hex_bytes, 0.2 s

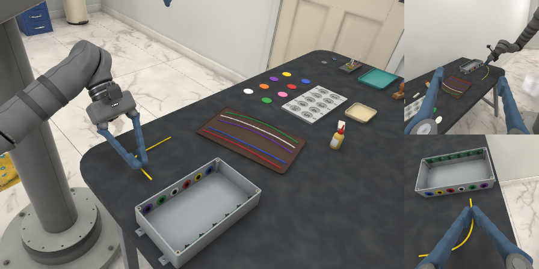R -116 491 502, 47 74 -49, -72 0 -69, 0. L -33 249 1024, 5 14 -99, -94 34 0, 124. Camera 1308, 4 62 78, 100 -6 0

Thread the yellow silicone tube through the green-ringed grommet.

8518128F6800800800FFF800801800800800800000
